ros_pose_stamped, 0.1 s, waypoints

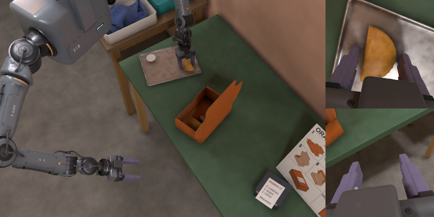R 458 -234 189, 63 60 -50, 69 -72 0, 60. L 233 447 19, 15 -8 -98, -48 -88 0, 62. Base. Camera 980 -588 1618, -36 39 -85, 80 60 -7
right_pose: {position: {x: 0.4575, y: -0.2342, z: 0.1892}, orientation: {x: -0.802, y: -0.324, z: -0.465, w: 0.187}}
right_gripper: {position: 0.0603}
left_pose: {position: {x: 0.2330, y: 0.4468, z: 0.0186}, orientation: {x: 0.965, y: -0.247, z: 0.085, w: 0.022}}
left_gripper: {position: 0.0623}
base: {forward: 0.0000, left: 0.0000, turn_left: 0.000}

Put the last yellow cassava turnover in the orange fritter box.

right_pose: {position: {x: 0.4569, y: -0.2342, z: 0.1890}, orientation: {x: -0.802, y: -0.324, z: -0.465, w: 0.186}}
left_pose: {position: {x: 0.2329, y: 0.4469, z: 0.0190}, orientation: {x: 0.964, y: -0.251, z: 0.086, w: 0.027}}
left_gripper: {position: 0.0593}
base: {forward: 0.0001, left: 0.0000, turn_left: 0.000}
